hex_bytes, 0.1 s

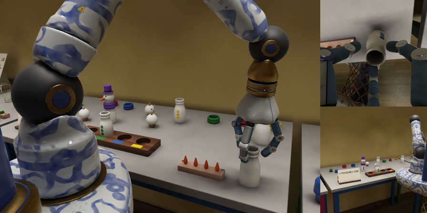R 206 298 541, -3 99 11, 38 11 -92, 51, tips 0 -33 146, 29 17 146, -29 17 147. Base. Camera 392, -1 31 95, 100 4 0

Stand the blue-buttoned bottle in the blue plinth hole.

800800800800800800B3F800800800800800800800800800800800800
